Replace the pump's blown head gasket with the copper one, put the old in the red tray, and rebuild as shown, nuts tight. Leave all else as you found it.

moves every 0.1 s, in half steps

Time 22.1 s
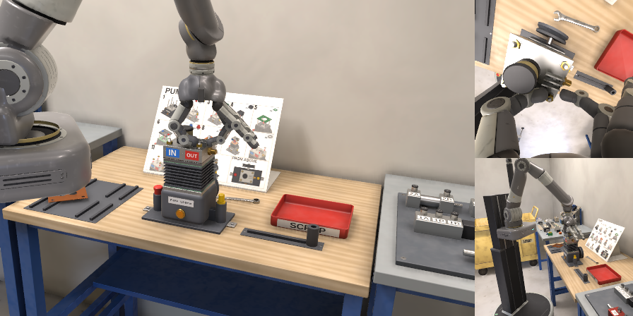C519 R480592532503600500600497503020t500477658i530625657m500520661r470625657e451454466

R510500466
R520500464
R533502473t500503500
R507502477t500504499
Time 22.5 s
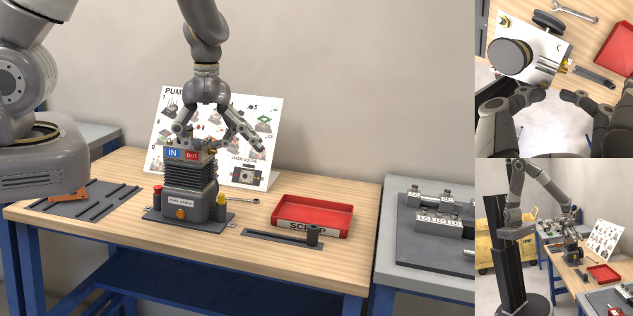C519 R484592525503600500600497503022t500475659i530625657m500520661r470625657e450453463

R468500479t500506499
R442498496t500503499
R445498515t500501500
R481502521t500499500
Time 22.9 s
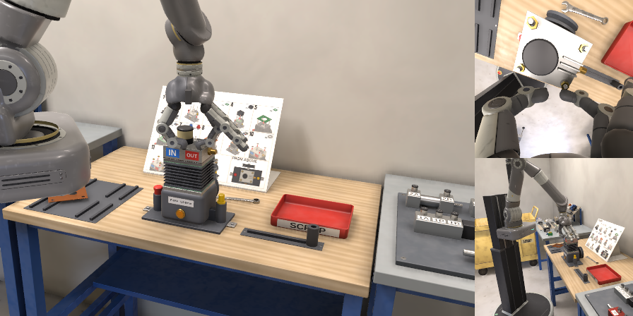C519 R473591525503600500600497503018t500479658i530625657m500520660r470625657e444450464

R513502515
R520500526
R516500533
R511502521m500499500
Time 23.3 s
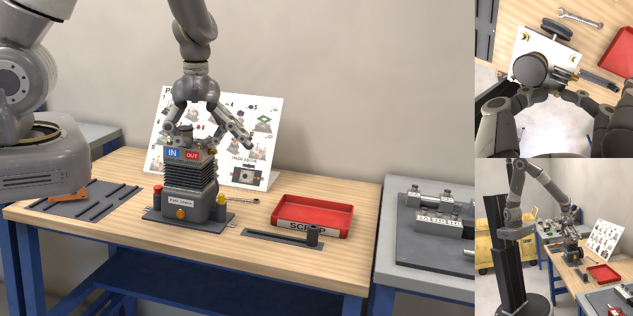C519 R477591530503600500600497503020t500478658i530625657m500521661r470625657e447452465

R513502501m500498499
R511500494
hold
hold
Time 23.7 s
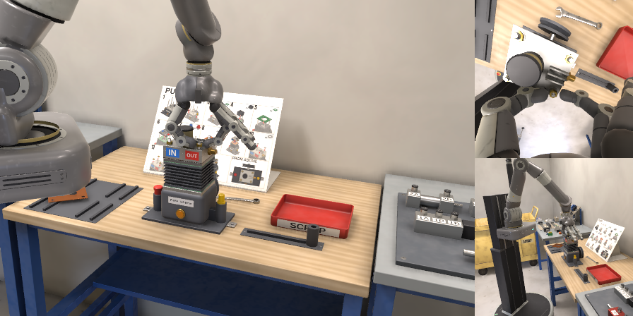C519 R478592530503600500600497503019t500478658i530625657m500520660r470625657e449452466

hold
R510498509
R519498518
R513500498
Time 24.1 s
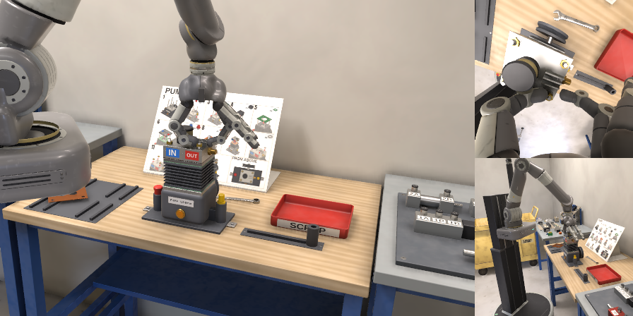C519 R480591532503600500600497503020t500476658i530625657m500520660r470625657e450453467

R506502470
R520500464e503498479
R533500473t500503499
R505502477t500504499
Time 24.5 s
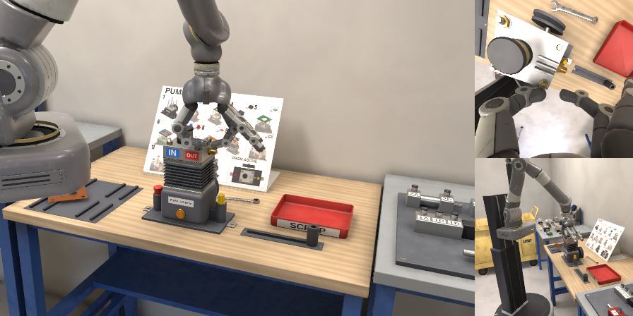C519 R484591525503600500600497503022t500475659i530625657m500520660r470625657e450453463

R465502479t500505498
R442500496t500503499
R447498517t500501500
R482500519t500499500
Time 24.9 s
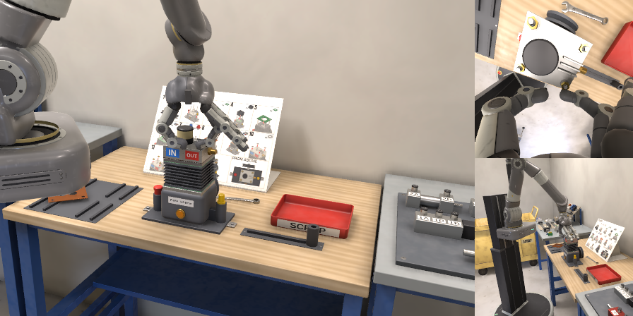C519 R473591525503600500600497503019t500479658i530625657m500520660r470625657e444450463

R513500515
R520500526
R517502535m500501501
R521502533
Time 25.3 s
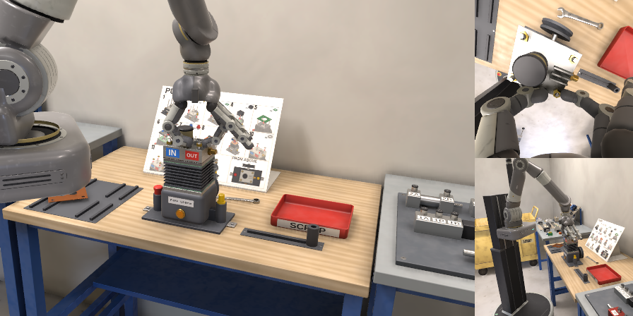C519 R477591530503600500600497503020t500478658i530625657m500521660r470625657e448452465

R532502518
R524500489
R508500467
R518500465t500502500
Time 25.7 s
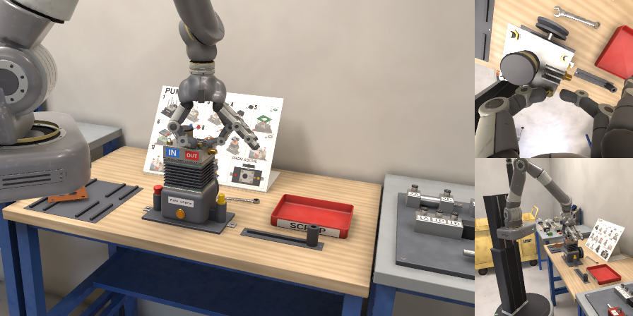C519 R480591528503600500600497503022t500475658i530625657m500520660r470625657e449453465

R531500475t500503500
R506500478t500504500
R466500477t500506499e475486486
R442500496t500503499
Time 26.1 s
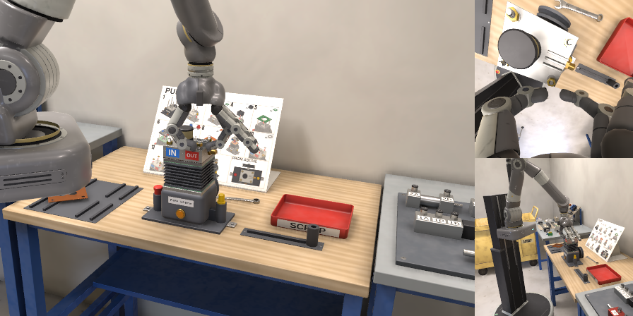C519 R478591523503600500600497503019t500478658i530625657m500520660r470625657e447451462

R447498517t500500499
R483500522
R513502515t500499500
R521500525
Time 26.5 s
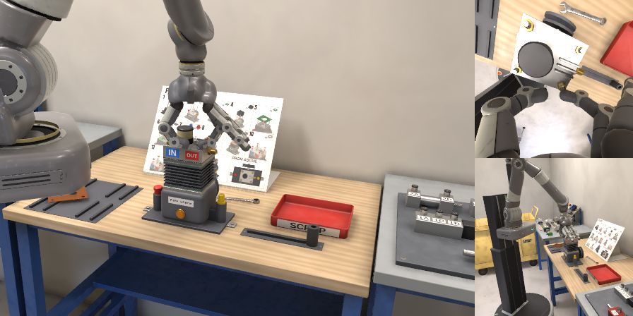C519 R476591526503600500600497502019t500478658i530625657m500521660r470625657e446451464

R516502533
R521502530
R532500516m500498499
R524498489
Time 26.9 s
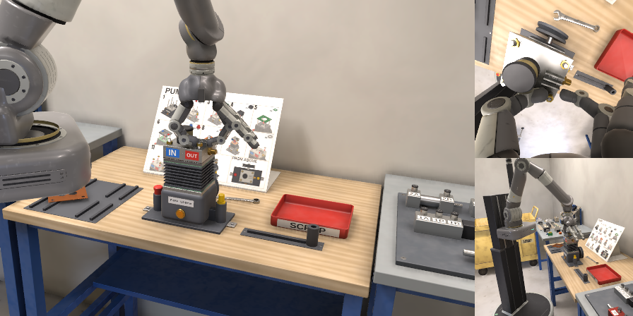C519 R481592531502600500600498503020t500477658i530625657m500520660r470625657e451454466

R507500469
R518500468
R533500476t500503499
R506500478t500504498
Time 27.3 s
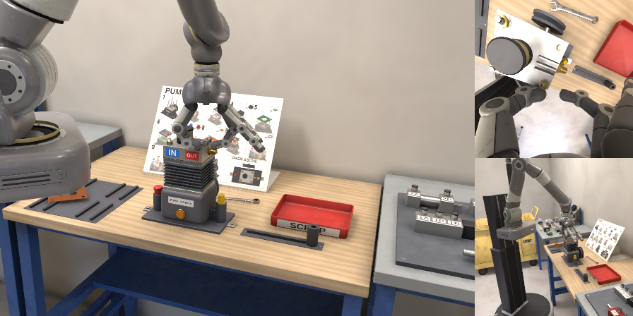C519 R484592525503600500600497503022t500475659i530625657m500520660r470625657e450453464

R465500479t500505498
R440498497t500503499
R447498517t500501500
R482500519t500499500e506504505
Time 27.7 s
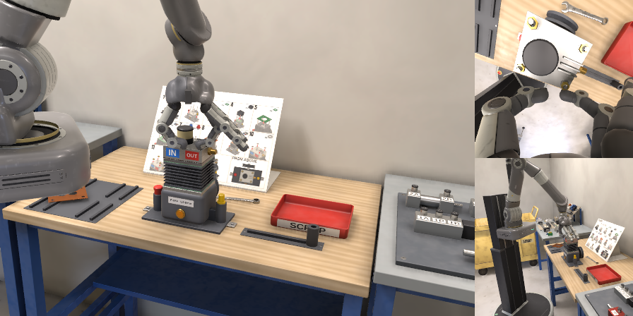C519 R473591526503600500600497503019t500479658i530625657m500520660r470625657e444450464

R515502513e521510500
R519500523t500499500
R513500531
R511502518500500497500
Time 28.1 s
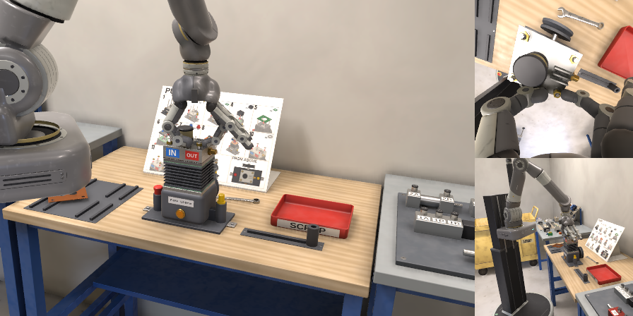C519 R477591530503600500600497503021t500478658i530625657m500522661r470625657e448452465

R516502501501500496500
R511500494
hold
R500500500499500499500
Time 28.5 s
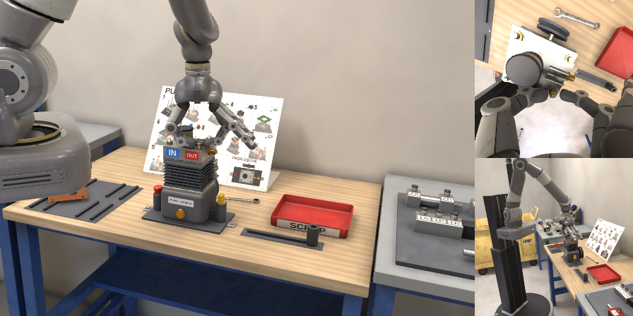C519 R479592529505600500600495503019t500478658i530625657m500520660r470625657e448452465

R500500500
hold
R500500500500496500500t500504500m500496500
R500500500500478500500t500505500m500495500
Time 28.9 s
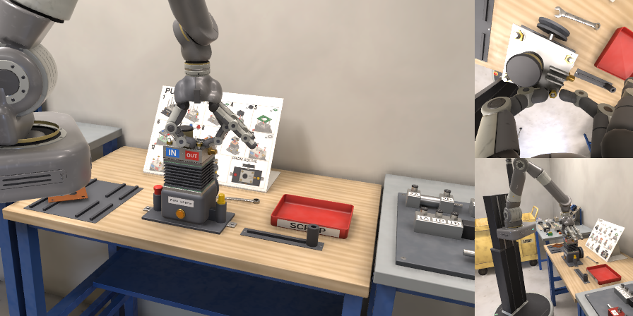C519 R479592529505600500600495507016t500479658i530625657m500518660r470625657e448452466

R500502500500458500500m500495500
R501500499500450500500t500499500m500495500
R503500500500454500500t500499500m500499500
R501500501500472500500t500502498i500497502m500495497r500497502
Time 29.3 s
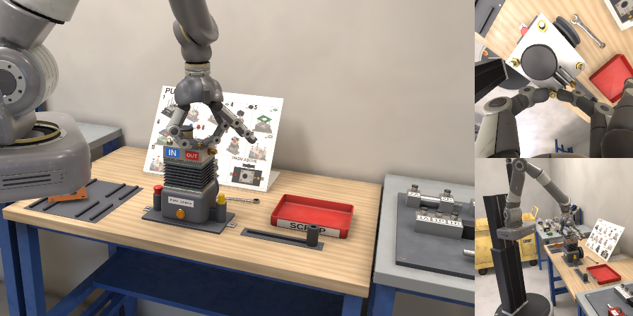C519 R479592529505600502592495540011t500480658i530625657m500514660r470625657e450453463

Rt500507496i500493506m500491494r500493506
Rt500508496i500493506m500490494r500493506
Rt500504499i500492506m500495498r500492506
Rt500502499i500492506m500497499r500492506
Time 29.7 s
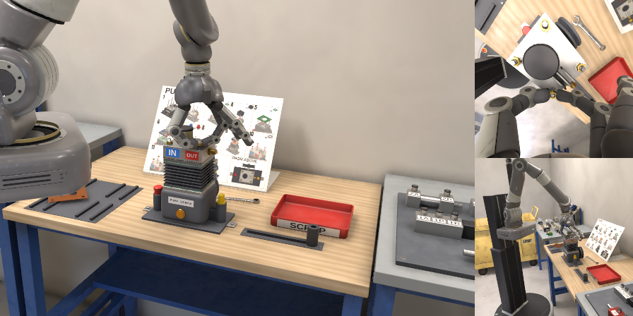C519 R479592529505600502591495541008t500482657i530615664m500513659r470615664e450453463

R500498500i500492506r500492506
Rt500503499i500492505m500495498r500492505
R500498500t500504498i500492505r500492505
R500496500t500505498i500492505m500493497r500492505
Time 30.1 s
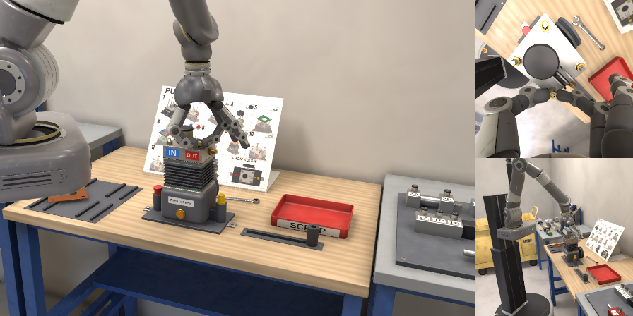C519 R479591529505600502591495541009t500482657i530606671m500513659r470606671e450453463

R500494500i500492505r500492505
R500492500t500505498i500493504m500492496r500493504
R500490500t500505498i500496502r500496502
R500486500
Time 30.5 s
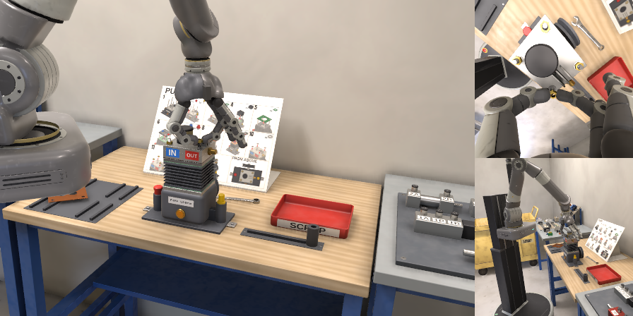C519 R479589530505600502591495541008t500482657i530598675m500513659r470598675e449452462

R501480499501502501500
R508474488501510501500t500505498i500498500r500498500
R519474474500522500500
R532496456499538501500i500497501r500497501
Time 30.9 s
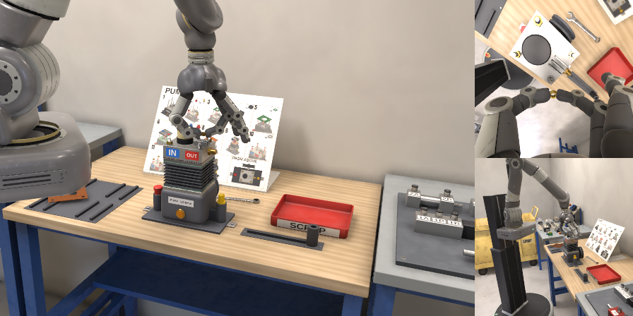C519 R482584526505600502596495529008t500482657i530596676m500513659r470596675e444450460

R544522443499552501500m500491496e515506487
R550538437500558503500t500506497m500490495
R550540437500560503500t500507497m500488494
R541542446500560500500t500508496m500487493
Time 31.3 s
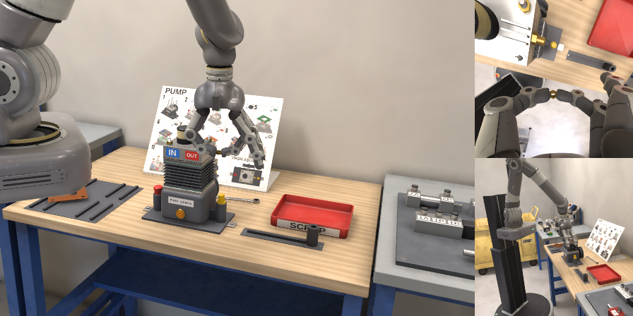C519 R492592512503600500599497484007t500482657i530594676m500513659r470594676e449451457

R533550455500560500500
R528558463500558500500t500508496
R524564471500558500500
R515570481500558500500
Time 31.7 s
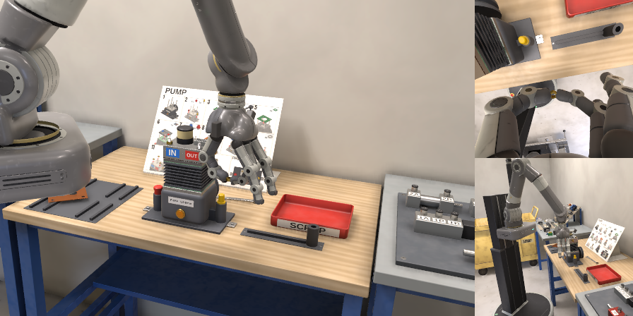C519 R498606504501600499581498442007t500483657i530594676m500513659r470594676e457456460

R508576488500558500500
R504582493500558500500
R501586499501558499500e546546547
R500586500501558499500e542550552
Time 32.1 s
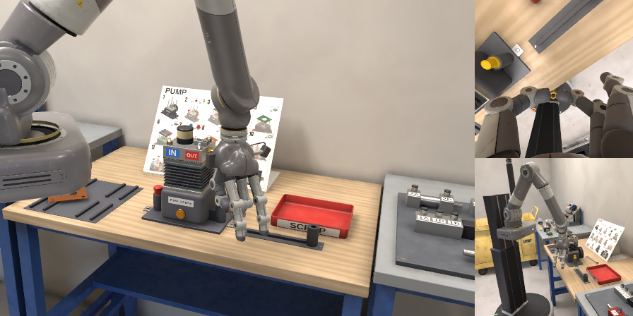C519 R499625503500600499547499412007t500483657i530594676m500513659r470594676e468466469

R500584500501558499500
R500576500501552499500
R500564500501542499500
R500546500501522499500
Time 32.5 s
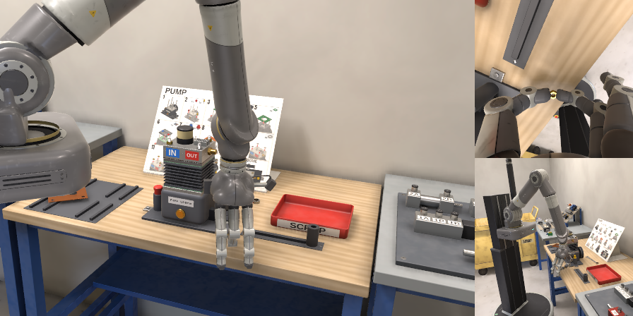C519 R499641502500600500513500401007t500483657i530594676m500513659r470594676e476477480

R499530499
R497514500500500500500
R500504500
hold
hold
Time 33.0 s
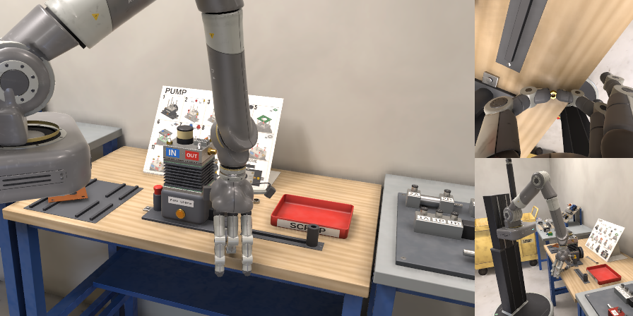C519 R499644503500600500512500401007t500483657i530594676m500513659r470594676e478481482

Rt500506497m500490495
Rt500502499m500496498
Rt500499500m500501500
Rt500498500m500502500
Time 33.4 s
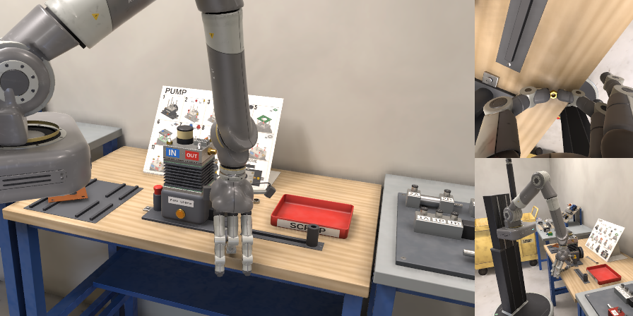C519 R499644503500600500512500401010t500482657i530594676m500515660r470594676e478481482

Rt500497500m500502500
hold
hold
Ri500510495m500502500r500510495
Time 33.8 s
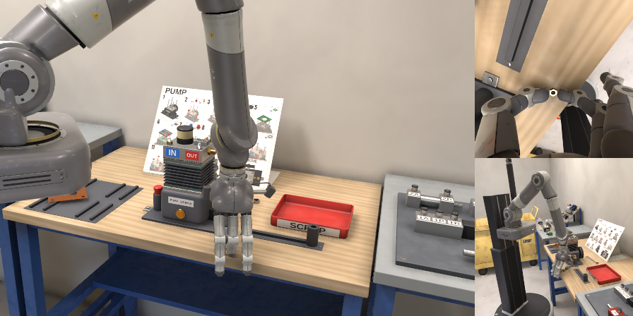C519 R499644503500600500512500401014t500479657i530595676m500516660r470595676e478481482

R500498500i500517491r500519489
R500484500t500500501i500517490r500520488
R500468500500494500500i500516489m500501500r500518488
R500448500500480500500i500514490r500511492
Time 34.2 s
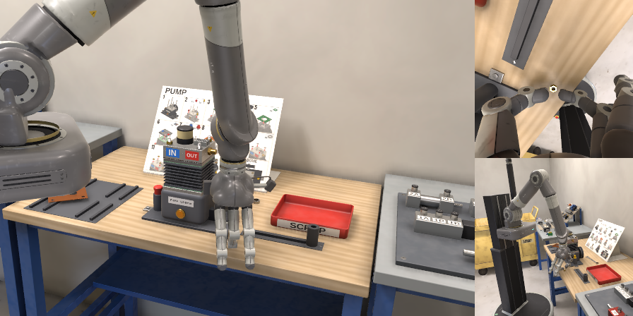C519 R499639503500600500516500401016t500479658i530616664m500518660r470618662e476478481

R499432499500464500500i500510492r500508494
R500416500500452500500i500506495e467444438
R500406500500444500500
R499402501500442500500i500505496r500501499
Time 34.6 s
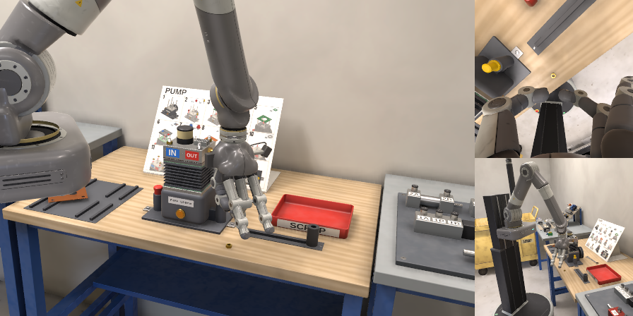C519 R499620502501600500552500415016t500479658i530622660m500518660r470624658e468466469

R496404504500442503500
R491410513500442503500i500502498
R485416522499442501500
R476424532499442501500
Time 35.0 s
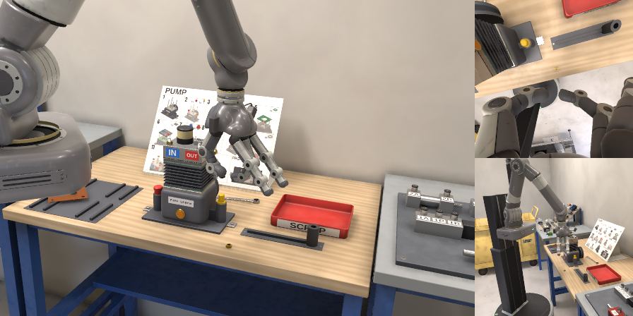C519 R496600506501600500584499446016t500479658i530625657m500518660r470624657e456455459

R468434544500442503500e465478482
R460446556500442503500e474486493
R452454564500442503500e478488504
R447458570501442501500e482492511
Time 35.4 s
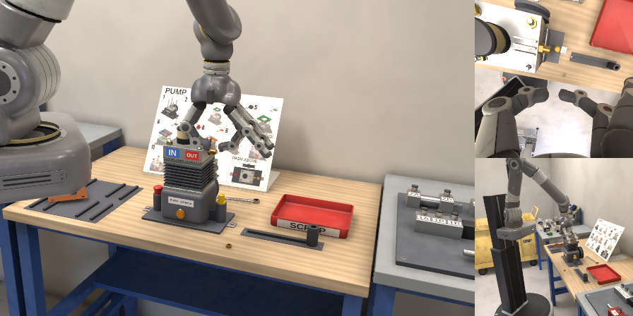C519 R486588519500600500599500489016t500479658i530625657m500518660r470625657e448451458

R448466569500446500500e489496512
R460492553499460501500
R473518535500474503500
R487530518501486501500
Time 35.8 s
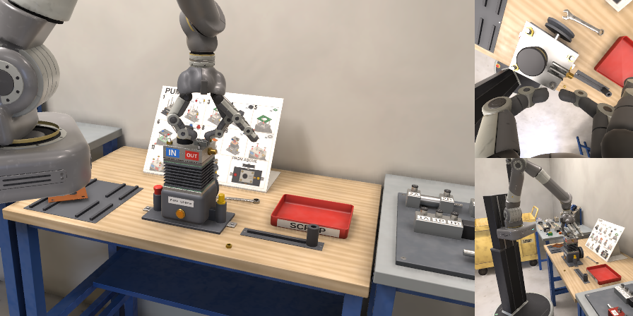C519 R479588529500600499599500517016t500479658i530625657m500518660r470625657e449452461

R496530504
R499522499
R501516499
R501508499
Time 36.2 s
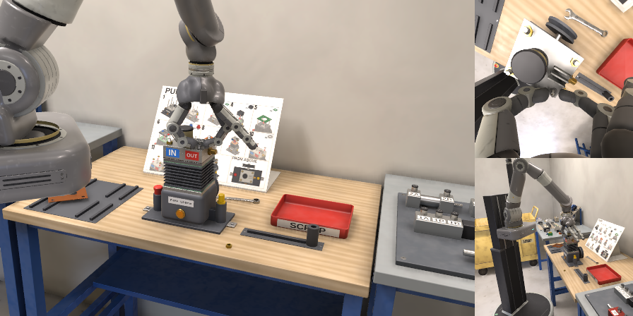C519 R479592529500600500598500517016t500479658i530625657m500518660r470625657e453454463

hold
R500500500
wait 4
R500502500
hold
hold
Rt500504500m500496500
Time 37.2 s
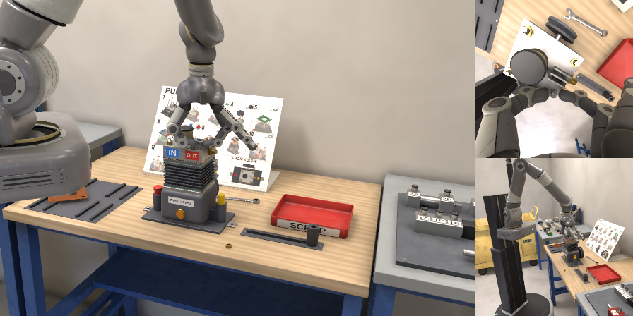C519 R479592529500600500598500517016t500479658i530625657m500518660r470625657e453454463

Rt500505500m500495500
Rm500495500
Rt500504500m500495500
Rt500498500m500499500
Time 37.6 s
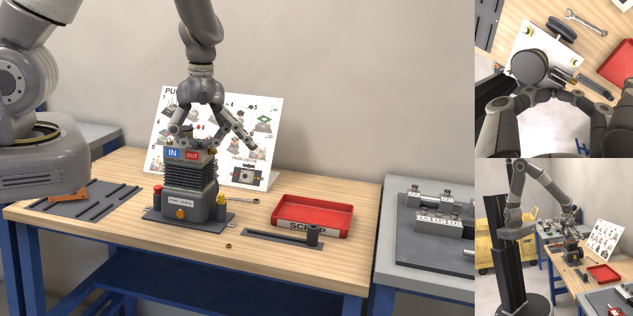C519 R479592529500600500598500517008t500483658i530625657m500514661r470625657e453454463

Rt500500499i500499501m500497498r500499501
Rt500502498i500494505m500495497r500494505
Ri500493506m500495497r500493506
Rt500504498i500492506m500494497r500492506
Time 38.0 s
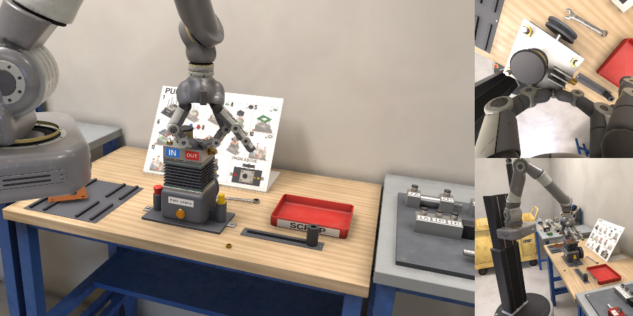C519 R479592529500600500598500517008t500482658i530619662m500513660r470619662e453454463

Ri500492506r500492506
R500500500i500492506r500492506
R500496500i500492505r500492505
R500492500i500492505r500492505
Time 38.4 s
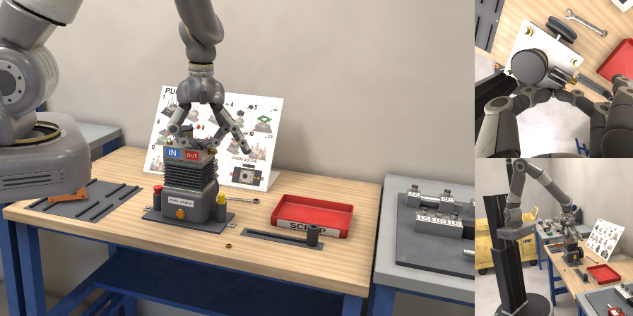C519 R479592529500600500598500517008t500482658i530609669m500513660r470609669e453454463

R500488500i500492505r500492505
R500486500i500492505r500492505
R500482500i500492504r500492504
R503478497500502500500
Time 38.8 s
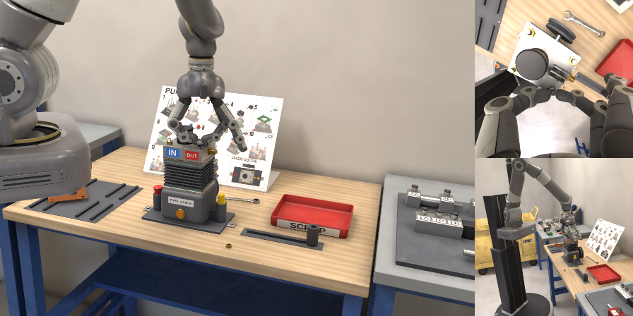C519 R479588529500600500599500517008t500482658i530599674m500513660r470599675e450453462

R511472488500510500500i500496502
R523472475499520501500i500496501r500497501
R542496454500536503500
R559526435500550500500
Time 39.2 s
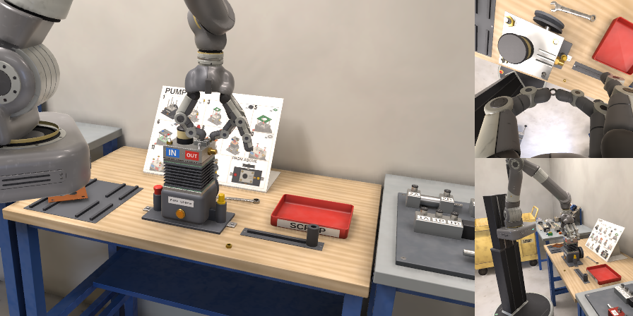C519 R486586522500600500600500495008t500482658i530594676m500513660r470595676e447451459

R566540428500556500500e527512482
R565544429500560500500
R558552437500560500500
R549562447499560499500
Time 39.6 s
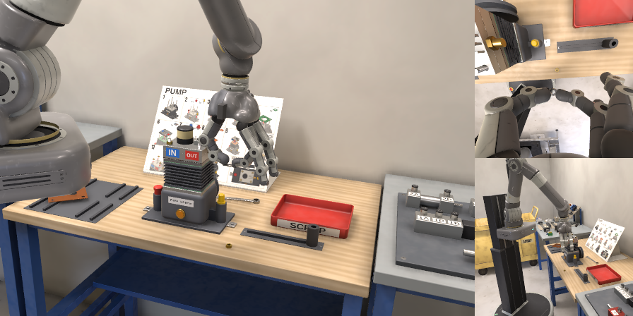C519 R499597506499600500587501451008t500482658i530594676m500513660r470595676e454454456

R539576460500562497500
R528586472500562497500
R515594484499560499500
R505602494499560499500e555550550
